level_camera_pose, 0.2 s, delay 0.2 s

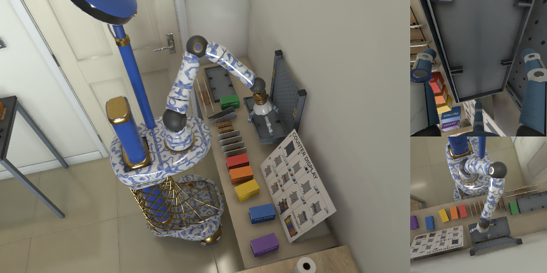R 217 1250 1051, 22 97 -6, 92 -23 -31, 142, tips 0 -87 144, 75 43 144, -75 43 144. Base. Camera 2217, -6 79 61, 100 8 0
R554813513522597494592477469142t500500500i500500500m500500500 B500500500

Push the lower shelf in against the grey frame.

R557813513t500500499m500500499
